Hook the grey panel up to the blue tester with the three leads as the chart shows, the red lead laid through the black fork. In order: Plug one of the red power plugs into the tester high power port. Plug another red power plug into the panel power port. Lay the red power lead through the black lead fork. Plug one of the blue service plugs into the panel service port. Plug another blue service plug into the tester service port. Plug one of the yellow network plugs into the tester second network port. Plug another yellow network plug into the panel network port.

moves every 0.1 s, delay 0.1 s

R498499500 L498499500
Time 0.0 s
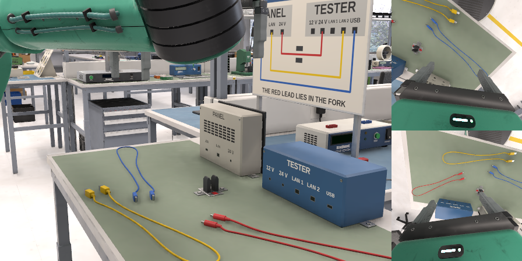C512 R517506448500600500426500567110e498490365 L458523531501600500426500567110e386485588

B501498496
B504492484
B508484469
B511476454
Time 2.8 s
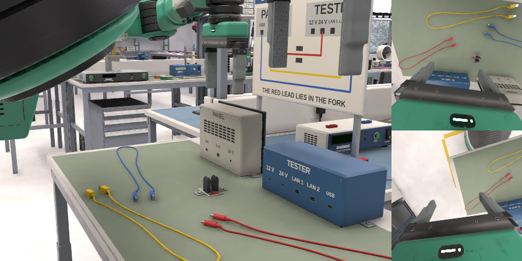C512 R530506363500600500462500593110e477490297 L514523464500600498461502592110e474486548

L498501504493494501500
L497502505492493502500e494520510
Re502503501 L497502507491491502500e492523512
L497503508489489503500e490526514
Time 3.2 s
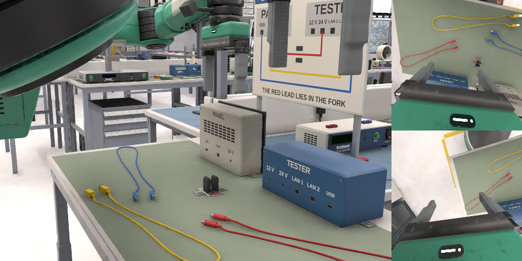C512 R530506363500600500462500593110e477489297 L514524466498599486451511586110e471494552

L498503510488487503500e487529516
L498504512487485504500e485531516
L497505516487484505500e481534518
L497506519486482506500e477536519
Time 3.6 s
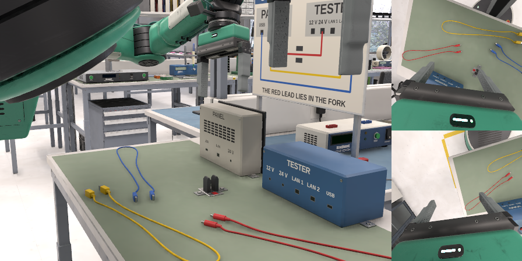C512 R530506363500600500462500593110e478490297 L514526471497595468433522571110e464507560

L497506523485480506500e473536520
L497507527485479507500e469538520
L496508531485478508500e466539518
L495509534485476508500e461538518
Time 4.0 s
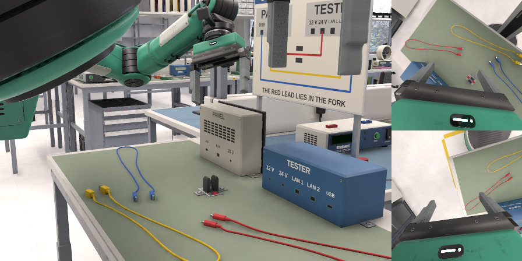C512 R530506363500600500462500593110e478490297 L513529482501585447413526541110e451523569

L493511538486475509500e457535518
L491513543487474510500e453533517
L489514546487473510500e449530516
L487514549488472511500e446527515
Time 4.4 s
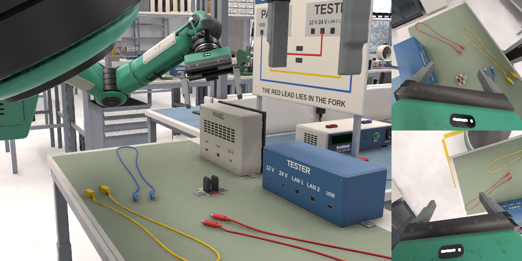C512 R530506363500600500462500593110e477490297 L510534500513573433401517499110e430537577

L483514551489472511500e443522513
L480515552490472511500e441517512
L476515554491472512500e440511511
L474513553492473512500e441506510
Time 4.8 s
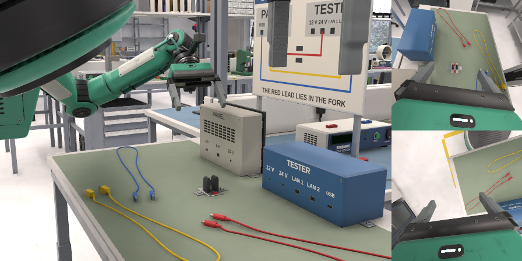C512 R530506363500600500462500593110e477490297 L503541522530566431409497458110e405544583

L473511551494473511500e442502508
L472511548496474510500e445499505
L471510545497475510500e450496503
L471509541499475510500e454495501
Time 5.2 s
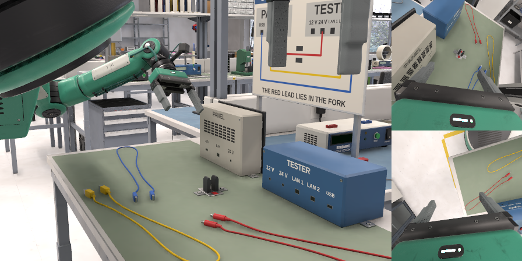C512 R530506363500600500462500593110e477490297 L491546544545567441434480427110e380544585

L472508538501476509500e459495499
L473507535503477508500e463495497
L474507533504478507500e467495496
L474505532505478507500e469495495
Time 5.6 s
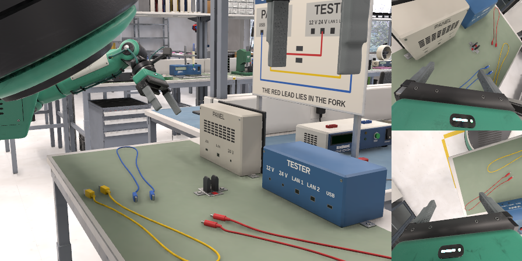C512 R530506363500600500462500593110e478490298 L479550561554575463470476408110e363541584

L474504531506478506500e471494495
L474501530506479505500e473493495
L475499528506480504500e475492496
L476497526506480503500e477490496
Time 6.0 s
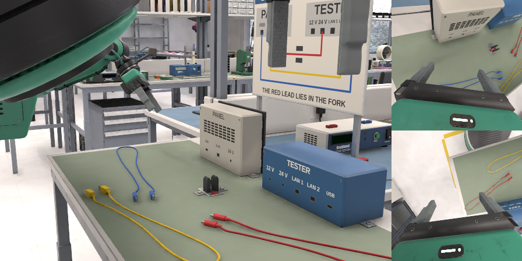C512 R530506363500600500462500593110e478490298 L468550574557581487502483401110e351538582

L477496524506481502500e479489496
L479493522506483502500e482488498
L481492520505485501500e484488499
L482492518505486500500e485488498
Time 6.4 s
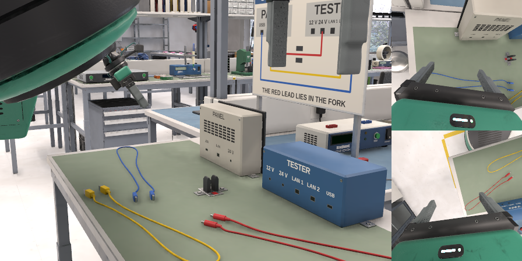C512 R530506363500600500462500593110e478491298 L460548582556582505524490403110e342534581

L483491516505487500500e486489498
L485490514505489500500e489489499
L487491511505490500500e491488501
L490492509504492499500e492490500
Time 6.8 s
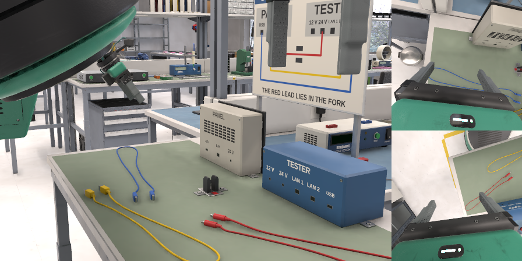C512 R530506363500600500462500593110e478490298 L454544589555581521540496409110e336530580

L491493508504493499500e493492500
L492493507503494499500e495494500
L494494505502496499500e496495500
L496496503502497499500e497496500
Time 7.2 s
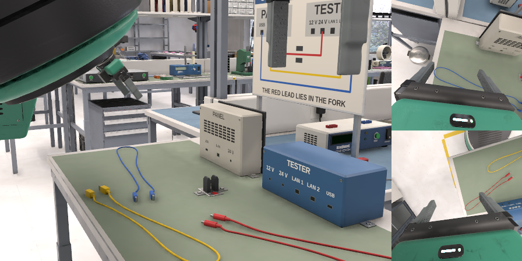C512 R530506363500600500462500593110e478490298 L451541592554579529548499412110e334527579

L497497501e499497501
hold
hold
L499500500
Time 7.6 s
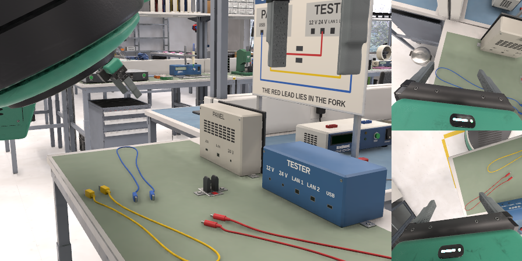C512 R530506364500600500462500593110e478491298 L451541592554579530549500413110e333527579

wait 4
L498499499
hold
hold
L499499500
hold
R499500500
R500504504501501501500e502502500
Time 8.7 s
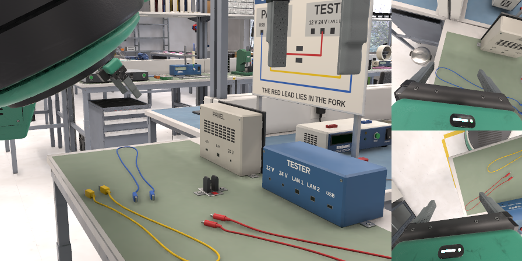C512 R530506363500600500462500593110e478491298 L451541592554579530549500413110e333527579

R503511511504504503500e506507503
R507520520507507505500e512514507
R509529529508509508500e518520511
R510537539510512510500e522524516
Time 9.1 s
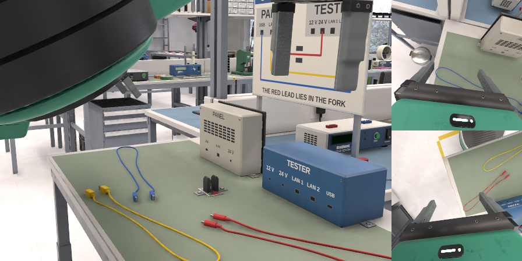C512 R533514371493599509471490595110e483496301 L451541592554579530549500413110e333527579

R509542549510514513500e526528521
R506547558510516516500e529528526
R503548566508517517500e531528530
R498550571505518518500e532528535
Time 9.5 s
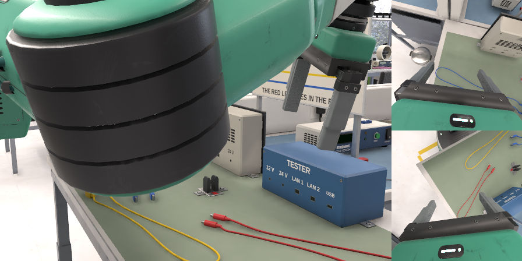C512 R537532391478595524494474596110e495508311 L451541592554579530549500413110e333527579

R493550575502518519500e533525540
R487548574500517519500e531521542
R482545571497516517500e529518543
R479541565495515516500e526515543
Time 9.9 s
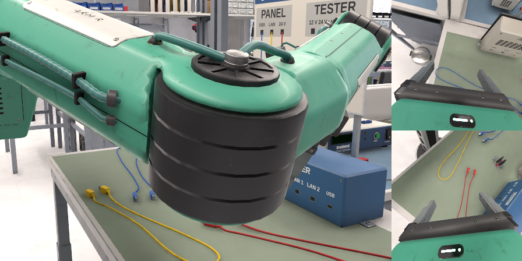C512 R534553423459585533526476594110e509517329 L451541592554579530549500413110e333527579

R478537557493513514500e523511541
R479533548493511511500e519507537
R481528539493510508500e515504532
R484521528494508506500e511502525
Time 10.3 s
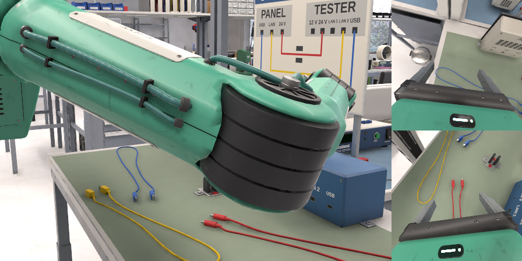C512 R525569446449580533545492589110e517521345 L451541592554579530549500413110e333527579

R488514518495505504500e508502519
R494508509498503502500e505500511
R498502503e502500504
Re500501501
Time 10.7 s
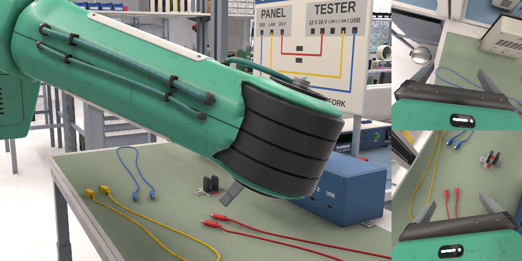C512 R522574454447579532552500586110e519521350 L451541592554579530549500413110e333527579

hold
hold
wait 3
R499499498
hold
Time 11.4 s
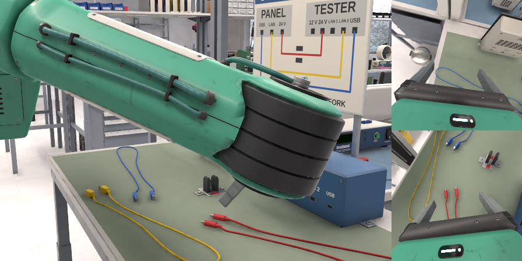C512 R521574454447579532552500586110e519521349 L451541592554579530549500413110e333527579

hold
R498500500500500500460
R492508503499500500460
R485517506499500500460
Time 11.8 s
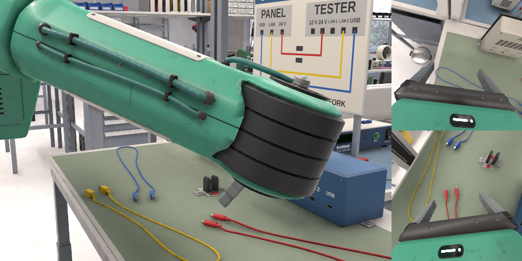C512 R521575454447579532552500586093e519522350 L451541592554579530549500413110e333527579

R482525508500501500460
R483528508500501499464
R488525505
R494518502
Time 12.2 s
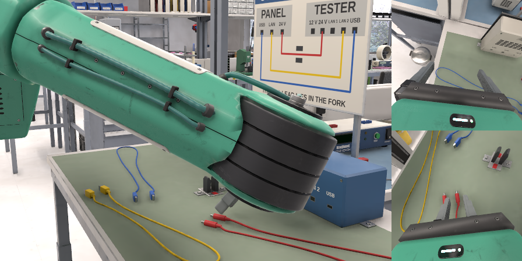C512 R514586457448579531552501585028e518527352 L451541592554579530549500413110e333527579

R498509500501500500500
hold
hold
R499502499500500500472
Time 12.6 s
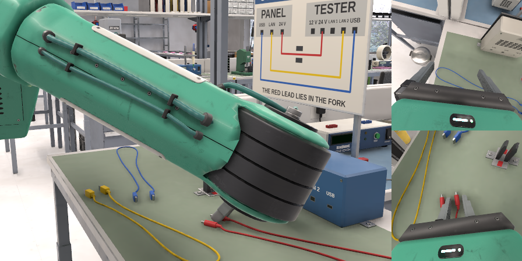C512 R513589458448579532552500585028e517528353 L451541592554579530549500413110e333527579

hold
hold
hold
hold
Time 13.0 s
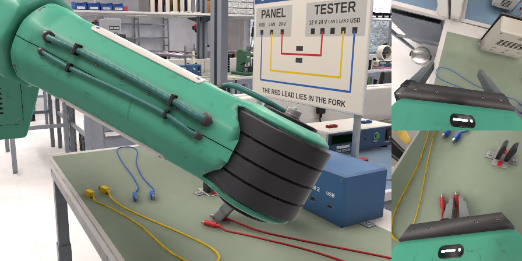C512 R514589458448579532552500585010e517529353 L451541592554579530549500413110e333527579

hold
R499489500499501500500
R500477501499504500500
R503469504500510500500
R504472506501515500500
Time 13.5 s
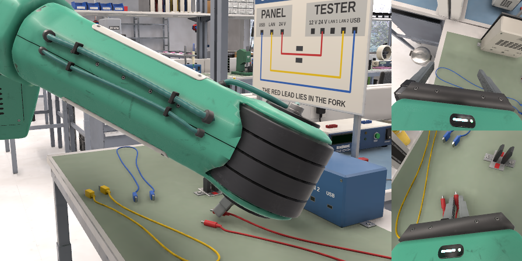C512 R514581459450579535558501581010e518526351 L451541592554579530549500413110e333527579

R505482507501517500500
R506492508500519500500
R506498508500520500500
R506499508500520500500
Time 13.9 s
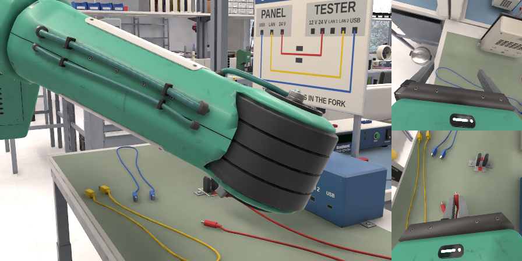C512 R516577462460579546576501565010e517524347 L451541592554579530549500413110e333527579

R506499508500519500500
R506499508500519500500e499498496
R507500507500520500500e499498496
R507499507501520499500e499499497
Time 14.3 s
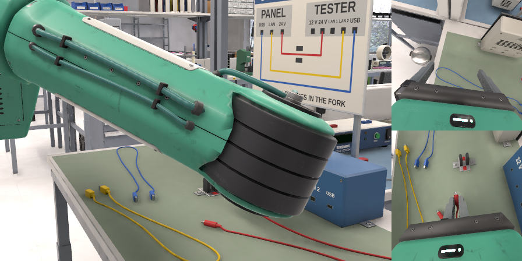C512 R519577466474579555591501541010e516523345 L451541592554579530549500413110e333527579

R507499506501520500500
R506499506500519500500
R507499507500519500500
R507499507500520500500
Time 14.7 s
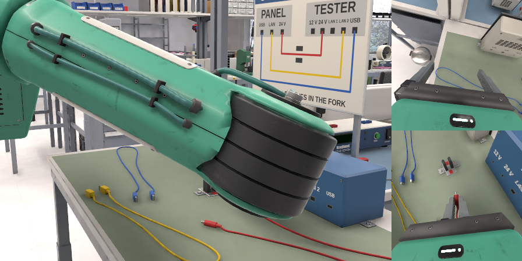C512 R523577469491579561599501514010e516524344 L451541592554579530549500413110e333527579

R507499506500520500500
R506499506500520500500
R507499506500520499500
R507499505500519499500
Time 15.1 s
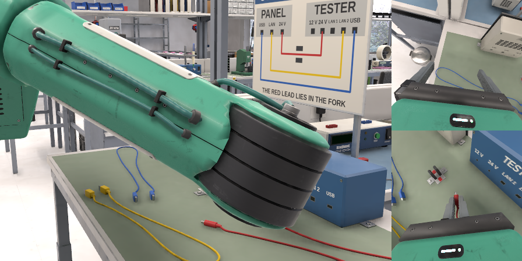C512 R526577472509579561599501484010e515529347 L451541592554579530549500413110e333527579

R507499505500520500500
R507498505500520500500
R507499505500520500500
R507499505500520500500e500512517
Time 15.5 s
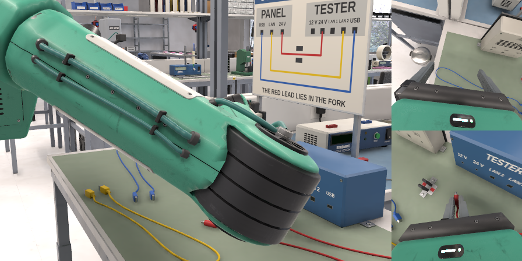C512 R529576475526579555590500457010e514535353 L451541592554579530549500413110e333527579

R506500504500519500500
R506499504500519499500
R506499504500520500500
R507499503500520500500
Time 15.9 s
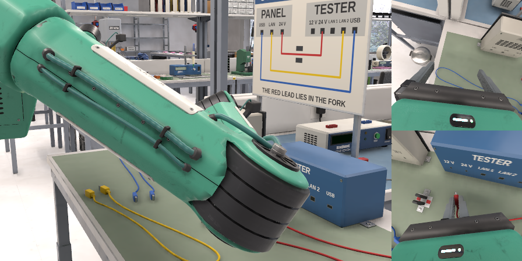C512 R532576477541579546574500433010e513541361 L451541592554579530549500413110e333527579

R507499503500520500500
R507500504500519499500
R513505507499516500500
R519510510499512500500
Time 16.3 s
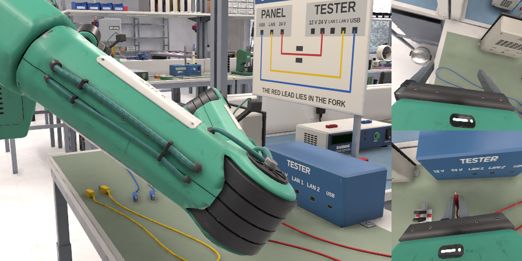C512 R536577479552579532552500415010e513546371 L451541592554579530549500413110e333527579

R520511510500506500500
R516510508
R509505503
R502501500
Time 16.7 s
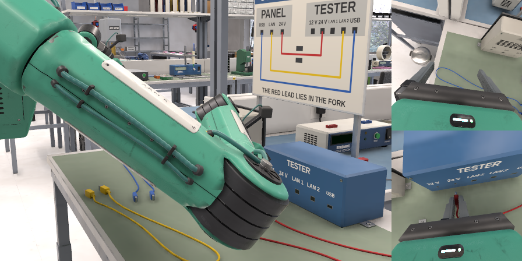C512 R544582483554579527545500411010e513547376 L451541592554579530549500413110e333527579

hold
hold
R505499501500501499500
R510499503
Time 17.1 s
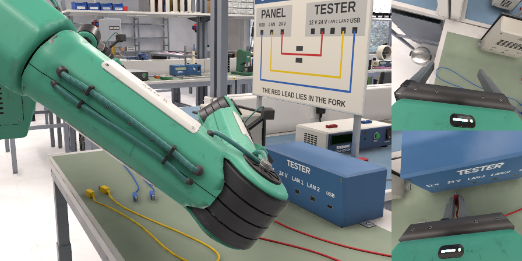C512 R545582483555579527545500411010e513547376 L450541592554579530549500413110e333527579

R510499503500501499500
R507499502e503496503
R505499501
R505498501
